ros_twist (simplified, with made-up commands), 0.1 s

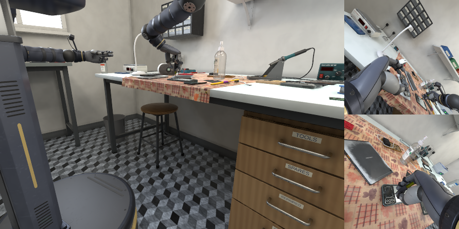R 548 -188 818, 11 -11 -99, 69 -71 15, 2, tips 18 38 124, 25 56 126, 6 52 124, -10 43 56, -22 41 51. L 471 229 904, 29 -96 0, -96 -29 0, 35, tips 15 -22 124, 24 -72 125, 6 -72 125, -10 -40 66, -22 -39 59. Base. Camera -283 -670 856, 82 49 -29, 52 -86 0

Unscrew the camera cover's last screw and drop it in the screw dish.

right_twist: {linear: {x: 0.000, y: 0.001, z: 0.018}, angular: {x: 0.00, y: 0.00, z: 0.00}}
right_gripper: {position: 0.000}
right_thumb: {thumb_x: 0.000, thumb_y: 0.000, thumb_z: 0.000}
right_index: {index_x: 0.000, index_y: 0.000, index_z: 0.000}
right_middle: {middle_x: 0.000, middle_y: 0.000, middle_z: 0.000}
right_ring: {ring_x: 0.000, ring_y: 0.000, ring_z: 0.000}
right_little: {little_x: 0.000, little_y: 0.000, little_z: 0.000}
left_twist: {linear: {x: 0.000, y: 0.000, z: 0.000}, angular: {x: 0.00, y: 0.00, z: 0.00}}
left_gripper: {position: 0.035}
left_thumb: {thumb_x: 0.000, thumb_y: 0.000, thumb_z: 0.000}
left_index: {index_x: 0.000, index_y: 0.000, index_z: 0.000}
left_middle: {middle_x: 0.000, middle_y: 0.000, middle_z: 0.000}
left_ring: {ring_x: 0.000, ring_y: 0.000, ring_z: 0.000}
left_little: {little_x: 0.000, little_y: 0.000, little_z: 0.000}
cmd_vel: {linear: {x: 0.000, y: 0.000}, angular: {z: 0.00}}
